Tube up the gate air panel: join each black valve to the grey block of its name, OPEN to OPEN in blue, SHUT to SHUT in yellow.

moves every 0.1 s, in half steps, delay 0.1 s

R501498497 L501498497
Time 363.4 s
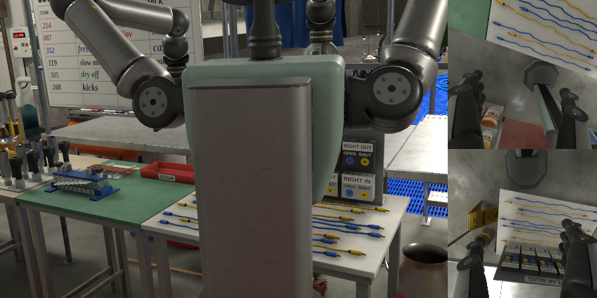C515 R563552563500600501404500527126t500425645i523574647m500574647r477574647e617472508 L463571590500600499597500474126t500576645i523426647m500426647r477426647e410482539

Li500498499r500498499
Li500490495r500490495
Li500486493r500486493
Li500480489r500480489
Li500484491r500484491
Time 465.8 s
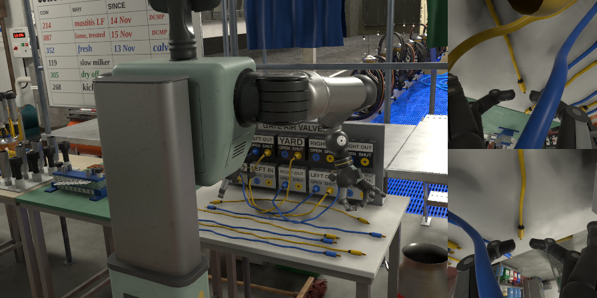C515 R603654605526593474583492556021t500480629i523602629m500519631r477603629e585551562 L489654659465592516479508403021t500520629i523397628m500481630r477397629e454547639

Li500490487
Li500489485
Li500489485
L476502518496484501500i500489485
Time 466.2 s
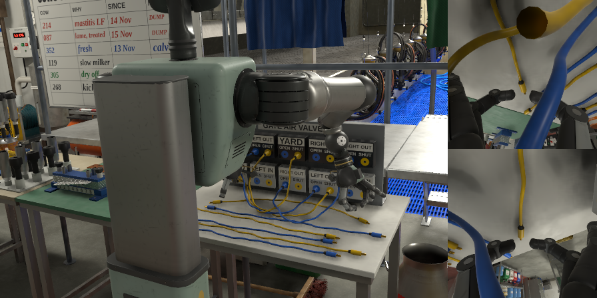C515 R603654605526593474583492556021t500480629i523602629m500519631r477603629e585551562 L490654659466593516479509403021t500520629i523397629m500481630r477397629e454547640

L479500513496490501500i500489485
L482500510496492501500i500489485
L487500506496496501500i500490486
L490498501496500501500i500490486
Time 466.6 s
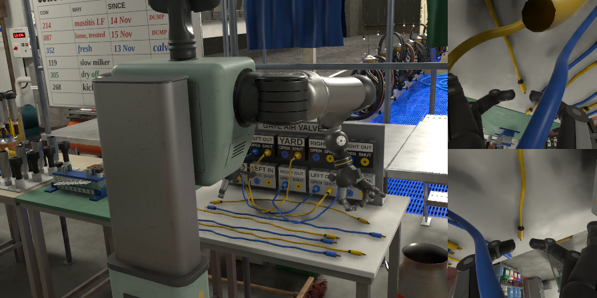C515 R603654605527593474583492556021t500480629i523602629m500519631r477603629e585551562 L489654659466593517475509404021t500520629i523395627m500481630r477397629e453546640

L493496498496502501500i500491487
L496494495496504501500i500492487
L499490492496506499500i500492488
L498484486491506499500i500493489
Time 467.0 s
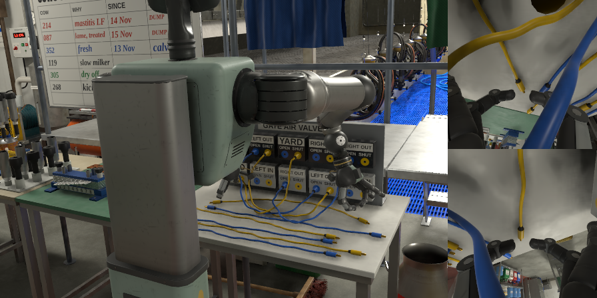C515 R603654606527593474583492556021t500480629i523602629m500519631r477603629e586551562 L488654657467592519467507406021t500520629i523393624m500481630r477397629e452545640

Ri500499501 L496476482487506498500i500494490e489480504
L496470480486506496500i500494490e489468506
Ri500501500e492504507 L493468479486506496500i500494490e490464503
L491462480484504497500i500494490e486468502
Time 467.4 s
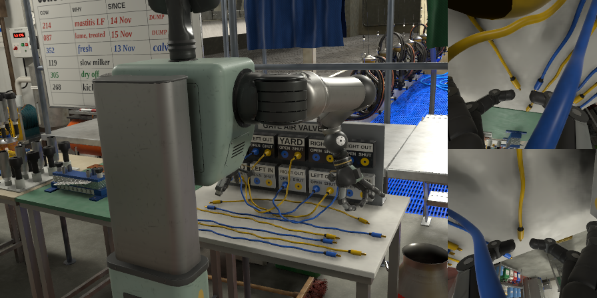C515 R603654606527593473583492556021t500480629i523601630m500519631r477603629e586550562 L487650654468594510463498407021t500520629i523392624m500481630r477397629e450540641

Ri500501499 L491454478484504497500i500494490e478470505
L490456480484504497500i500495491e478466505
L488462483486502496500i500495491e485462500
Ri500504497 L491478490491502499500i500502502
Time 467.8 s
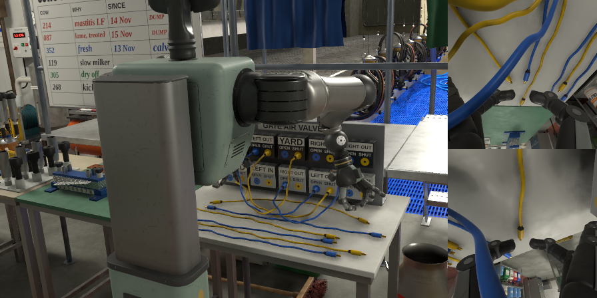C515 R603654605527593474583492556021t500480629i523600632m500519631r477603629e586550562 L486641650470595499461486409021t500520629i523390621m500481630r477397629e446532642

Ri500504496 Li500506507
L499498498i500507507
Ri500501499 Li500503503
Li500502502
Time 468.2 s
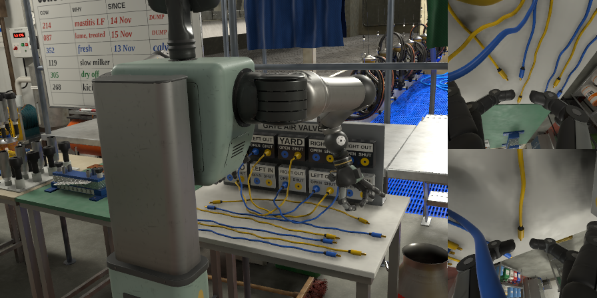C515 R603654605526593473583492556021t500480629i523602629m500519631r477603629e586551562 L485640649470595496460484410021t500520629i523396628m500481630r477397629e445531642

hold
L495500504502496499500
L485504513506492500500
L480510523511486503500
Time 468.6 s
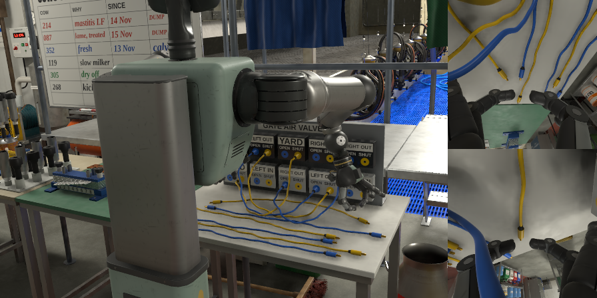C515 R603654605527593474583492556021t500480629i523603629m500519631r477603629e586551562 L484640650470595497462485409021t500520629i523397629m500481630r477397629e444531642

L480514529516480503500
L489518533518478503500
L504522532518478505500
L518528530520480504500
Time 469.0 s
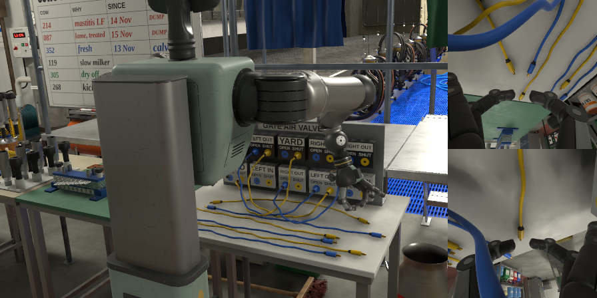C515 R603654605527593473583492556021t500480629i523603629m500519631r477603629e586551562 L481643657468595503476495403021t500520629i523397629m500481630r477397629e446535642

L527534527520480504500e547550489
L525536519516484503500e539564490
L511538509509492503500e526554490
L503534503
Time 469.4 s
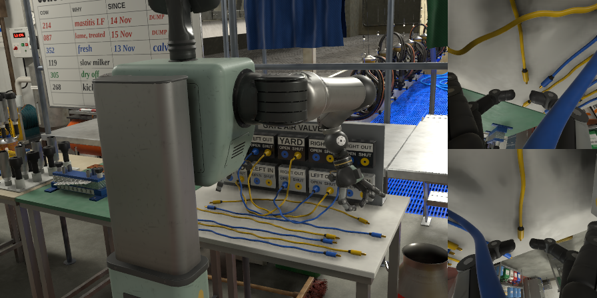C515 R603654605526593474583492556021t500480629i523603629m500519631r477603629e586550562 L487651662464593510489506401021t500520629i523397629m500481630r477397629e453545640

L499518498
hold
hold
L497498499
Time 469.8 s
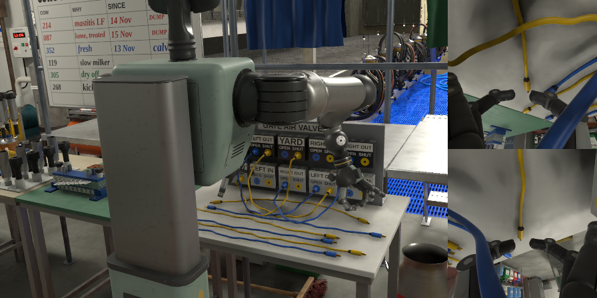C515 R603654605527593474583492556021t500480629i523603629m500519631r477603629e586551562 L487654663464592511489508401021t500520629i523397629m500481630r477397629e454547640

R499506498 L497504499
R503520495498502501500 L497516497
R504530492 L496528495500502500500
R504538492 L496534495500504500500
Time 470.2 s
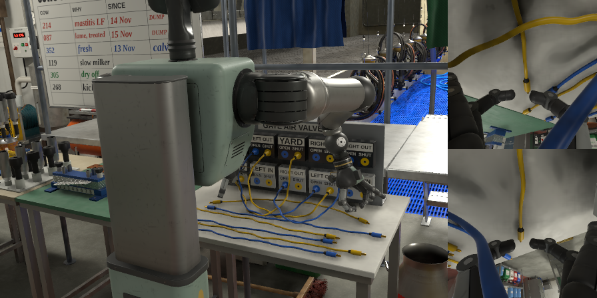C515 R604657605526593473583493555021t500480629i523603629m500519631r477603629e585553562 L487657662464593511489508401021t500520629i523397629m500481630r477397629e455549639

R502538493e479524513 L498532494
R501532496 L498530494
R499524496 L499522498
L497512499
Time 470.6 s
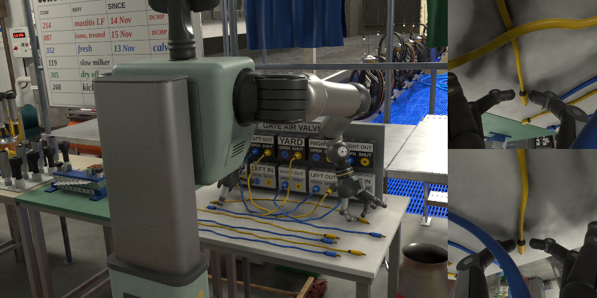C515 R604665604526593472583493555020t500480628i523603629m500519631r477603629e582557564 L486664662464592512487507401020t500520628i523397629m500481630r477397629e456553638

hold
R500506500t500498502 Lt500502502
Lt500502503
Rt500498503
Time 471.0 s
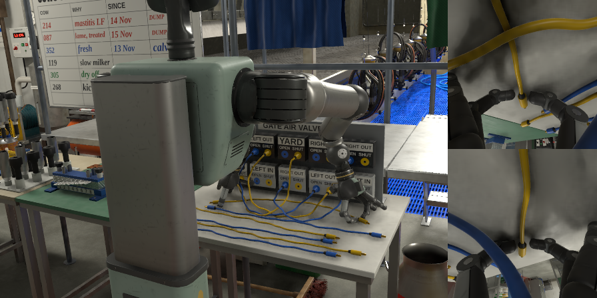C515 R604665604526593473583493555020t500481627i523603629m500518631r477603629e582558564 L486664661464593511487507401020t500519627i523397629m500481630r477397629e456554638

Rt500501502m500497500 L501506502t500499502m500503500
R499506503t500503502m500495500 L504504501t500497502m500505500
R497506503m500495500
Rt500503502m500495500 Lt500497502m500505500
Rt500502502m500495500 L503504501m500505500
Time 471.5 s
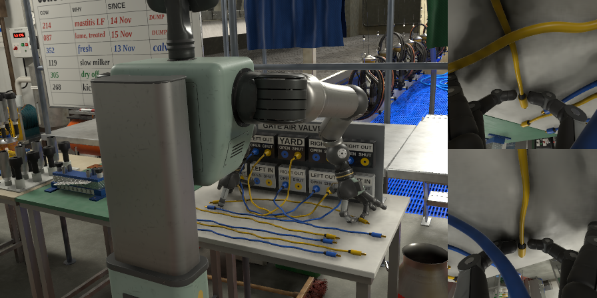C515 R604665605526593473583493555013t500484627i523603629m500514630r477603629e582558564 L487664661464593511487507401013t500516627i523397629m500486630r477397629e457554638

Rt500502502m500495500 Lt500498502m500505500
Rt500502502m500495500 Lt500498502m500505500
Rt500500501m500499500 L500506500t500501501m500502499
Rt500501500i500498502m500494497r500499501 Lt500496499i500502502m500509495r500504503
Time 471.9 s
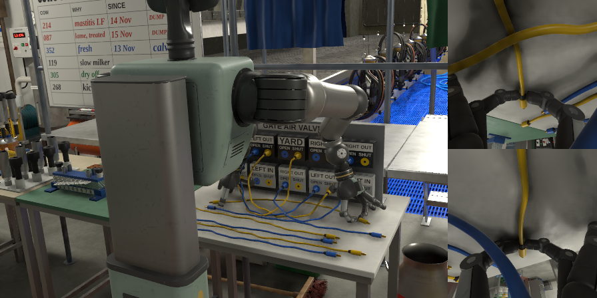C515 R604665605526593473583493555007t500485628i523603629m500510631r477603629e582558564 L487664661464593511487507401007t500514628i523397629m500490631r477397629e457554638

Rt500505497i500494505m500488492r500496504 Lt500492496i500506505m500515490r500506505
Rt500509495m500483488r500492506 Lt500490495i500508506m500517489r500506505
Rt500510496i500494505m500484490r500492506 Li500507506r500506505
Ri500494505r500494505 Lt500491496m500515491r500506505
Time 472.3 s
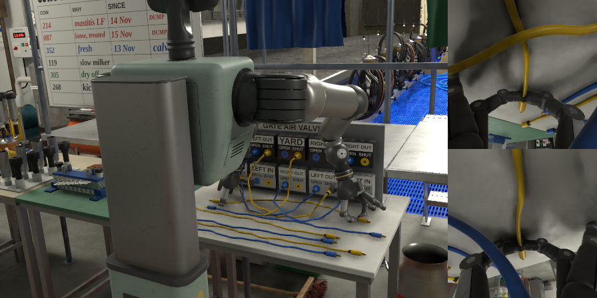C515 R604665605526593473583492555003t500486626i523601631m500507629r477597634e582558564 L487664662464593512487508401002t500513626i523400631m500493629r477403634e457554638

Ri500494505r500493505 Li500506505r500507505
Rt500510496i500494505 Lt500491496i500507506r500507504
R498500494498498501500t500515492i500494505m500477483r500494504 L497498497500502500500t500485492i500508506m500522483r500506504
R494488489498492501500t500521486m500469472r500494503 L491484492500506500500t500479486m500530472r500506504
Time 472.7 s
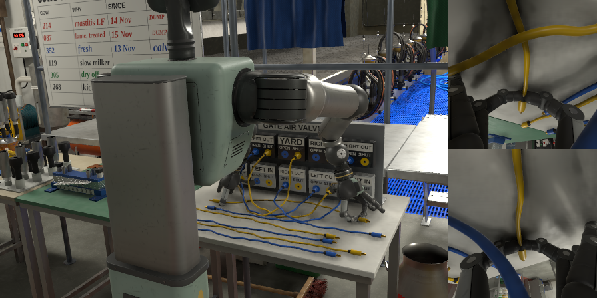C515 R604665605527593474583492555002t500487627i523600631m500507629r477590639e583557563 L487664662464593513487508401002t500513627i523401633m500493629r477411639e456553638

R490472480501482502500t500521485i500493505m500469471r500494503 L484466484498510501500t500479485i500508506m500531471r500507504
R485456471503474501500t500521485i500493506m500468471r500495503 L479452473498516501500t500479485i500505503m500531471r500505503
R482450462503470503500t500519487i500493505m500470474r500494503 L477446467499522498500t500482488i500502501m500529476r500503502
R477456455503468503500t500517489i500493504m500473478r500493503 L479454461501526497500t500484490i500502501m500526480r500505503
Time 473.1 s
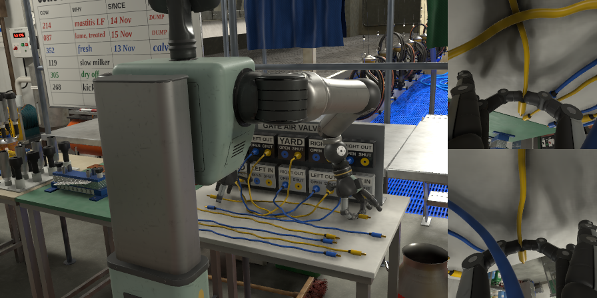C515 R602659601530593479574491567000t500489627i523593637m500507629r477584642e592549555 L484657658466593516477508403000t500511627i523413641m500493629r477417643e448546642

R475464449503466503500t500514491i500493504m500476483r500493503 L483464459501530497500t500487493i500501500m500522485
R475468447503464503500t500511494i500493504m500481488r500493503e539466450 L485472459501534497500t500490495i500498499m500518489r500502501e479470507
R477470448505466503500i500493504m500482488r500496502e534468449 L485474461501534497500i500495497r500499499
R475470447505464503500t500511494i500494503r500499501e532472448 L485474459499534498500
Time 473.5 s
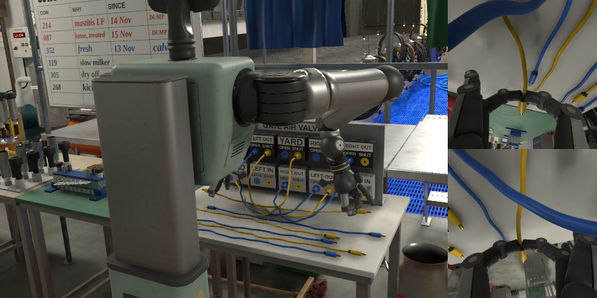C515 R597651591532594490554490584001t500488628i523585642m500507630r477576646e602541543 L481650650473593524455510411001t500511628i523418644m500493631r477421645e442539643

R474470445503464503500r500501499 L486474456499534498500
R477470448503466503500r500502499 L489472457501534497500
R480466452505466503500i500498500 L493468458501534497500t500488493i500496498r500501500
R481460454505464503500 L501462458501536497500e495470497
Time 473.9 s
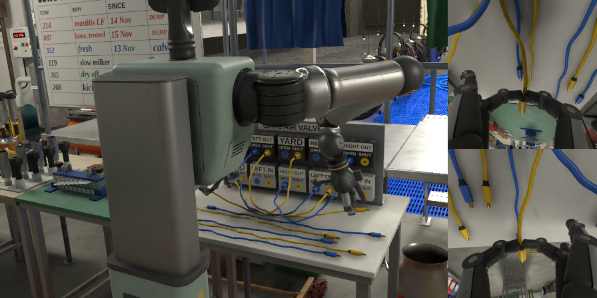C515 R592645580531595502530488595001t500488628i523579645m500507631r477576646e608536529 L478644642482593531433511426001t500512629i523415643m500493631r477419644e437534644

R485454459505466503500 L509458457501534497500e512452492
R489446466504466501500 L520450458501536497500m500519487r500502501e518444490
R495438477503468501500m500481487 L534442462501534497500i500501500e523446486
R500432487503470501500 L550436465499532498500e529440480
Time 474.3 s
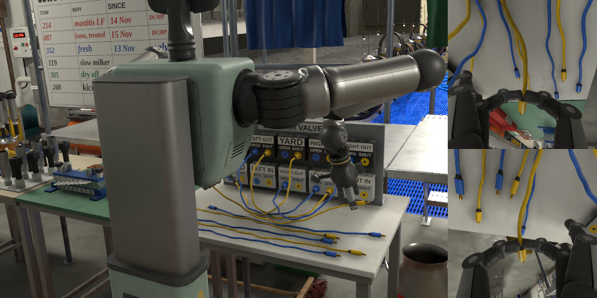C515 R589634572528595513504485599001t500488628i523578645m500507631r477577645e612531513 L482634633492593536416513447000t500511629i523412640m500493631r477421645e441523641

R506428498503470503500t500514491m500478484 L561434468499532498500i500502501e541430470
R508432506503470503500t500516489m500475480r500501500 L568440470501532497500i500504502e538442473
R506440513504470501500t500518488m500472477 L569454474501534497500t500487492i500505503m500521485e529466480
R504452518504468501500t500520485m500470473 L569472478501534496500t500488493m500519487e525486486
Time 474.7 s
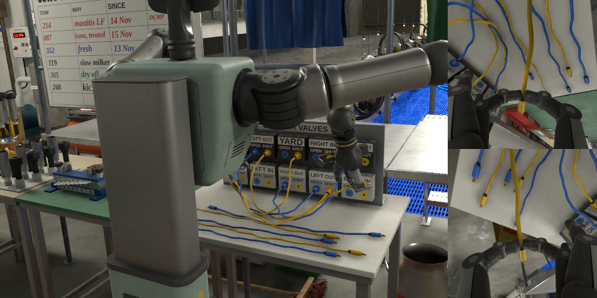C515 R590619572522595522481482597001t500488628i523578645m500506630r477578645e613526499 L496621626503593537406515469000t500511629i523415642m500493631r477422645e449511636

R502464520505466503500i500499501r500499500 L562488484501534496500t500487492i500503502m500521485e522498491
R500474521505464503500 L561498487501536496500t500488493m500519487
R498482521505464503500t500521483m500468469 L557508488501534496500e516524503
R498492520504464501500t500522482m500467467 L553518487503534495500i500499499e513536508
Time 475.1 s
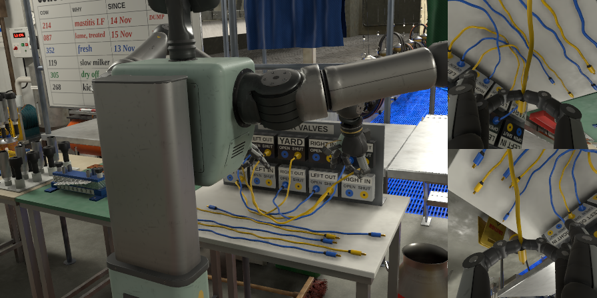C515 R591612577514594530457479588000t500489628i523577645m500506630r477577646e613527492 L511619623514593535402517495000t500511629i523419644m500493631r477422645e453512635

R497496522505464503500t500521483m500468469 L549524491503534495500
R498500526505464503500t500519487i500499500m500471475r500499500 L551528494501534496500i500499499
R502502533505466503500t500519486m500470474 L552536500501534497500t500487492i500501500m500521485
R507508542505466503500t500517488i500499501m500473478r500499501 L559544508503534497500i500503501
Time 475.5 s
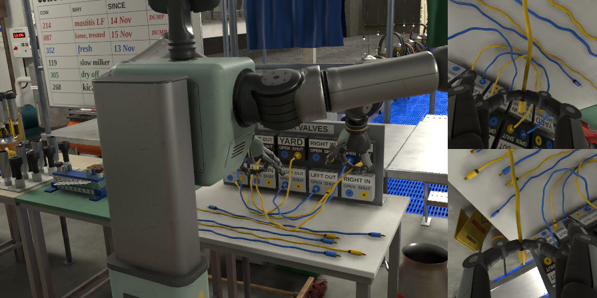C515 R591612583503594535436475572000t500489628i523576646m500506630r477576646e613529490 L523625621524592530404519521000t500511629i523418643m500493631r477422645e456520636

R512516551505468503500t500514491i500498501m500477483r500498501e501496535 L560552518503530495500t500485489m500524481
R519522561504470501500t500511493i500499501m500481487r500499501 L560562531501526496500t500483488i500503501m500527478e516550503
R528526569504476501500 L558566542501522496500t500481485m500530474e517548501
R531532570503484501500t500514491i500502499m500478483r500502499 L550566551501516497500t500479483m500532470
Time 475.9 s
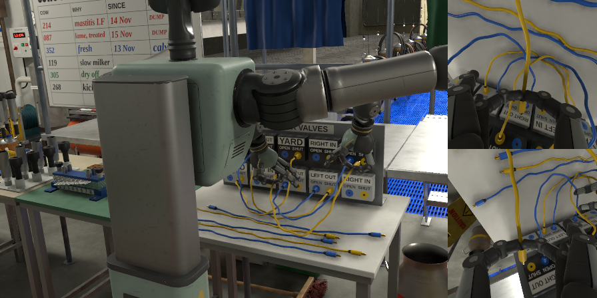C515 R595616595493593537421472555000t500488629i523575646m500506631r477575646e613529500 L538638626532591525411520541000t500511629i523422645m500493631r477422645e461530636

R532532567503490501500t500513492m500479485 L542566554501510497500t500477481m500534466
R531532566i500501499r500501499 L538564553499506498500
R526526557502498499500t500514491m500478483r500501500 L531552545499504498500
R520520542t500516489i500501500m500474480r500501500 L522538535t500478482m500533468r500501500e509546495
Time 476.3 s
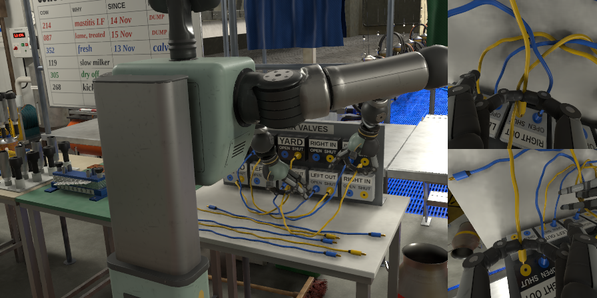C515 R603624610490592537418471549000t500488629i523576646m500506631r477576646e612531514 L548652638534591522414521547000t500510629i523422645m500493631r477422645e465541635

R512512525502498499500i500501500m500474479 L511524522502502499500t500480484i500501501m500531472e503540497
Rt500513491i500499501m500479484r500498501 L503512510t500480485e503526497
R498498501t500512493i500499500m500481487r500498500 Lt500478483m500533469
R497496499r500499500 Lt500477481m500534466
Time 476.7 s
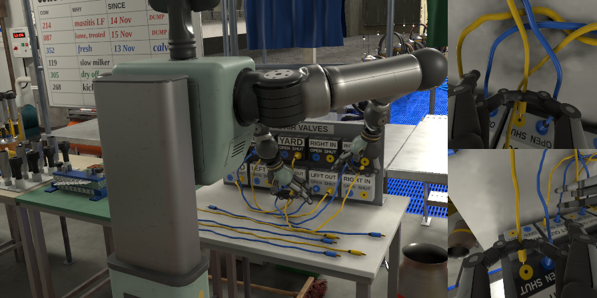C515 R605627615489592538417471548000t500488629i523577646m500506631r477577646e612532517 L551657642535591522415521549000t500510629i523423646m500493631r477423645e465546635

Rr500501499 Li500500499r500499500
hold
R498498501499500498500 L491502492
L485504480
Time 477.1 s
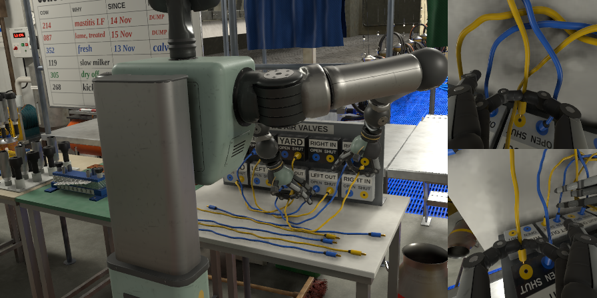C515 R605627615489592538417471548001t500488629i523576646m500506631r477577645e612532517 L550657642535591523415521549000t500510629i523424645m500493631r477422645e464546635

L484506476
L489504485
L494500494t500478482m500533468r500501500
Lt500481486i500502502m500530474r500503501
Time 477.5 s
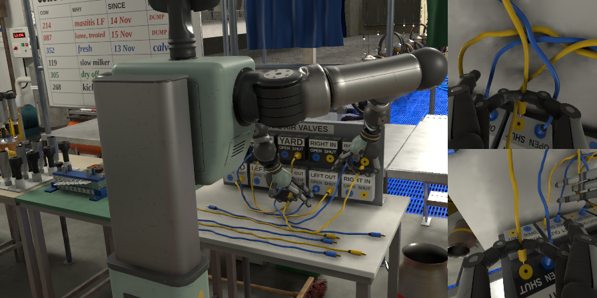C515 R605627615490592538417471548001t500488629i523576646m500506631r477577645e612532517 L549658638535591523415521549000t500510629i523423645m500493631r477422645e464547635

Lt500484488i500504502m500526479r500505502
R498496501 L502498506498500501500t500487491i500505502m500522484r500505502
R500494506 L509498520496504501500t500488493i500502501m500520487r500502501
R504494511500498500500 L515496533495506504500i500499500m500520486r500499499
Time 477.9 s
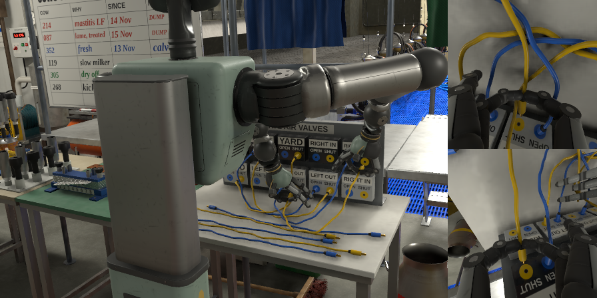C515 R605626615490592538417471548001t500488629i523576646m500506631r477577645e611532518 L549658639535591522415521549000t500511629i523427647m500493631r477426647e464547635

R504496513 L518496538493506504500t500488492i500497499r500497499
R504496513500498500500 L520496536493506504500t500485490i500497499m500523482
R504494513500498500500 L518496536495506504500t500483487m500526478
R504494513500498500500 L514496531496506501500t500481485i500498499m500529474
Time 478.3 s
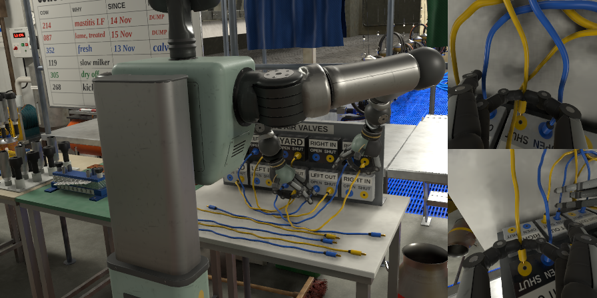C515 R607626618489592538416471547001t500488629i523576646m500506631r477577645e611532521 L553657647532593515417520552000t500511630i523424646m500493632r477422645e467548634

R504494513 L510496524t500483487m500526478r500501500
R504496511 L506496519t500481486m500529475
R506496513 L506496519t500479484m500531471r500501500
R504498511 L505496517t500477481m500534467
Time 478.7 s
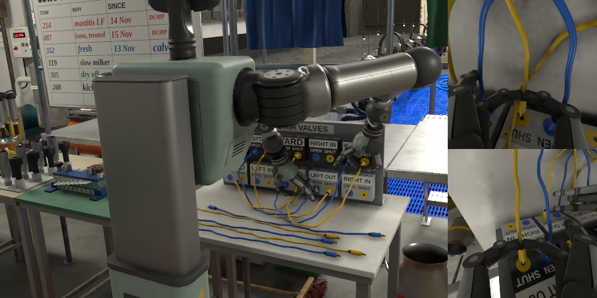C515 R609625621489592538416471546001t500488629i523576646m500506631r477577645e610532524 L556657651532594513418521554000t500511629i523422645m500493632r477421644e469549633

L502498512t500477480m500535465r500502501
Rt500515490i500501500m500477482r500501500
Rt500517488m500474479
Rt500519486m500472475
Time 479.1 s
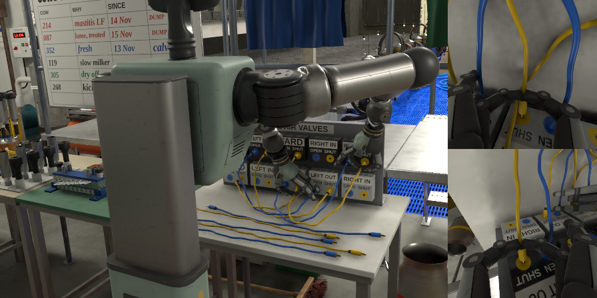C515 R609625621489592537416471546000t500488629i523577645m500506631r477578645e610532524 L556657651533594514418521553000t500511629i523422645m500493631r477420644e469549632

Rt500521484m500469471
R499496504t500523482m500467467 L499494511502500499500
R501492504t500523481m500466466 L499488511509500495500
R502488506 L498482513516500491500e481502512
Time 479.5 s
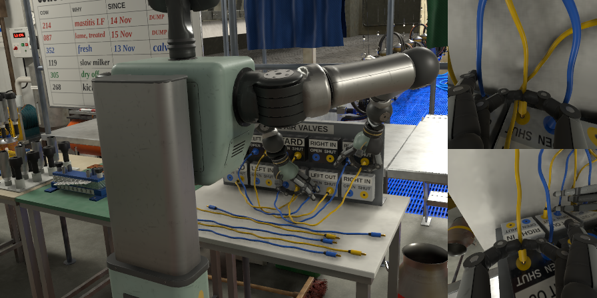C515 R609625621489592537416471546000t500489629i523577645m500507631r477578645e610532524 L556657651534593516418520554000t500511629i523422645m500493632r477421644e468549633

R502486506t500523481e496492508 L498478513517500488500e475500514
R501486508 L499478515513500489500e484494509
R504482511 L501478516
R506484513 L505480517
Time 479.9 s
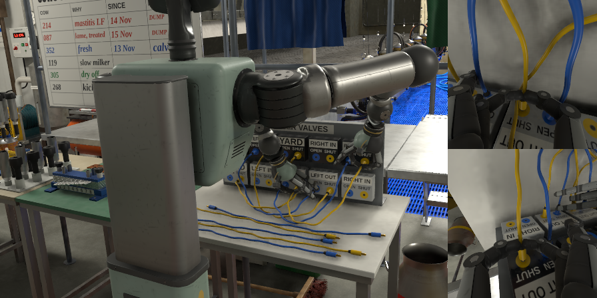C515 R610624622489592537416471546000t500489629i523577645m500507631r477578645e609530525 L556655653539589524420520556000t500511629i523422645m500494631r477422645e464548635

R506490511
R504490511 L504486513
hold
hold
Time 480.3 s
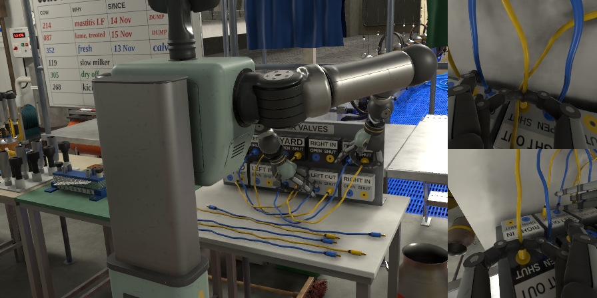C515 R610623622488592536416471546000t500489629i523577645m500507631r477578645e609530526 L556654653539589524420520556000t500511630i523422645m500494631r477422645e464548635

hold
L504490513
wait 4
R505490515 L508490518
R509490520 L510490524
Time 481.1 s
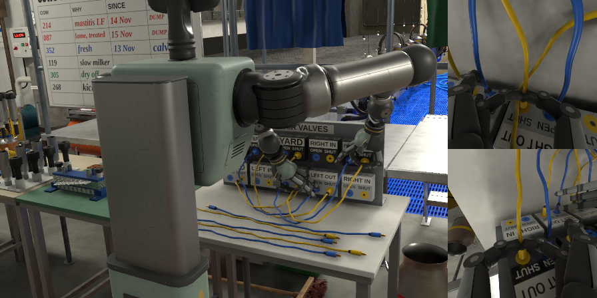C515 R610623622488592536416471547000t500489629i523577645m500507631r477578645e609530526 L556654653539589524420520556000t500511630i523422645m500494631r477422645e465548635

R510488526 L512488530
R514488529 L513488534
R514488531 L514488537
R514488529 L515488539
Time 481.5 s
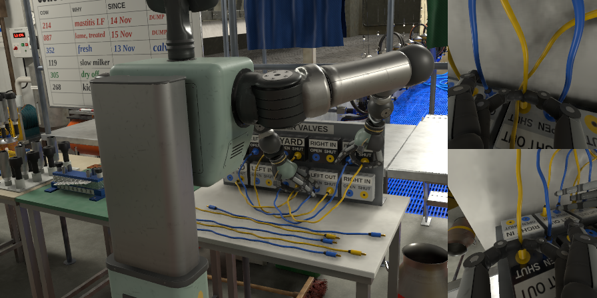C515 R611623623488593536416471547000t500489629i523577645m500507632r477578645e608531529 L557654653539589523420520557000t500510629i523422645m500494631r477422645e466549634

hold
hold
L512486530
hold
R512486525 L511486528
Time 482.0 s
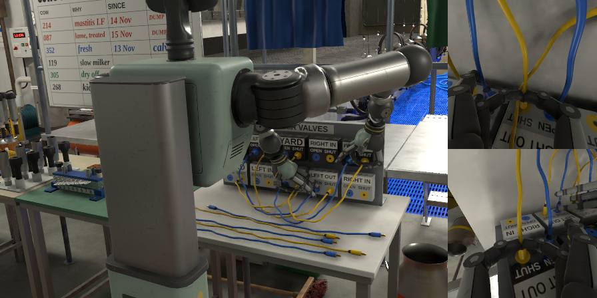C515 R611624624488593536416471547000t500489629i523577645m500507631r477578645e608531529 L557654654539589523420520557000t500510629i523422645m500494631r477422645e466549634

R507490517 L506490519
R500492506 L500492506
R495496497 L497494499
R491498492 L493496492502498499500
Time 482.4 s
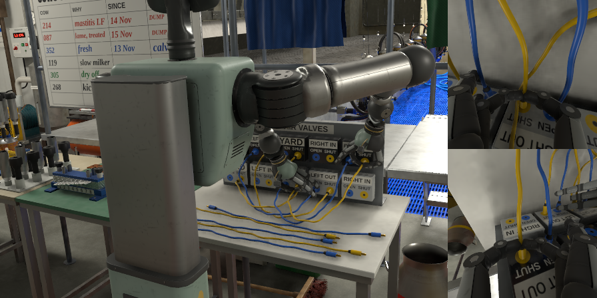C515 R611624624489592537416471546000t500489629i523577645m500507631r477578645e609531526 L557654654539589524420520556000t500510629i523422645m500494631r477422645e465549635

R491498492 L493496492
Lt500477481m500533468
hold
Lt500476480m500534466
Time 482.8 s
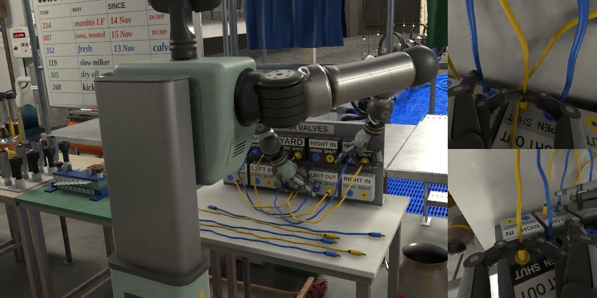C515 R610624623489592538416471546000t500489629i523577645m500506631r477578645e609531525 L557654654539589525419520556000t500510629i523422645m500494631r477422645e464548635

Ri500501499 Lt500477480
Rt500517487i500507496m500474477r500506497 L493494492t500483487i500494497m500526477r500494497
R493494492t500503495i500514492m500494492r500516491 Lt500498495i500484491m500506492r500486492
R493494490t500492500i500519489m500510499r500517490 L493494490t500509500i500482489m500490499r500481489
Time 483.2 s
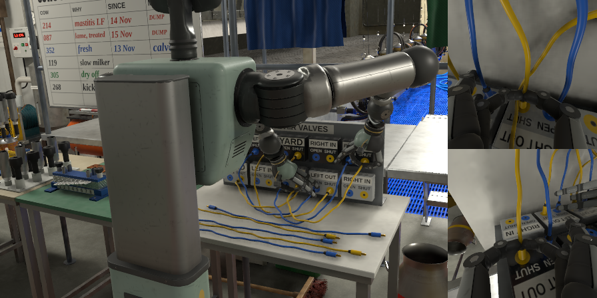C515 R610624623489592538416471546001t500488629i523583642m500507631r477583642e609531525 L556654653539589525419520556000t500511630i523417642m500494632r477418643e464548635

R493494490t500490500i500517489m500513499r500513491 L492494488t500510500m500487499r500483489
R492492488t500490500i500513490m500514500r500512490 L491492486t500510500i500489492m500485500r500486490
R495490491t500494500m500507501r500509493 L491488492t500506500i500492494m500488500
R497490490t500498500r500505496 L491488492t500502500i500494495m500492500
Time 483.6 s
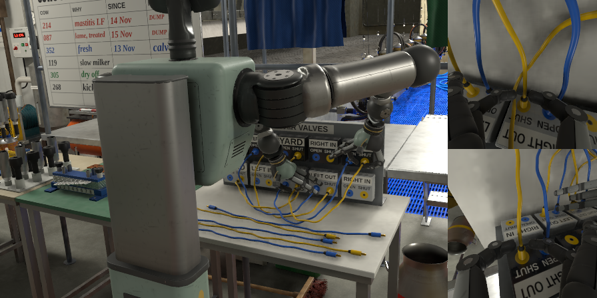C515 R609622621489592538416471546023t500479629i523601631m500520630r477600631e610530523 L555653651539589525420519556023t500520629i523400631m500480630r477399630e463547636

R495488485r500503498 L488484487m500499500
R486488469499504498500m500499500 L476474472499496498500m500503501e486476509
R474490452499508498500t500501500e509496462 L465462455500490500500
R465502438497514499500e509500457 L456454443499486503500m500503500
